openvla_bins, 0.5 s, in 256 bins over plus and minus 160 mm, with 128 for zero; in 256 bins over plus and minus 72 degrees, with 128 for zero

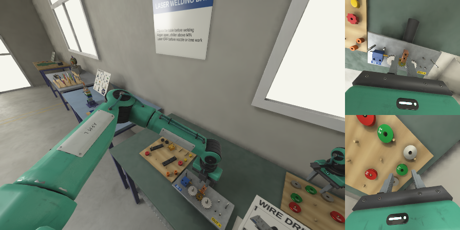R 707 342 611, 0 83 55, -12 -55 83, 51. L 145 309 573, 1 84 55, 80 32 -51, 22. Base. Camera 689, 0 -84 -55

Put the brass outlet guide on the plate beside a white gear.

128 128 128 128 128 128 118 102 96 169 128 77 95 66 128 128 128
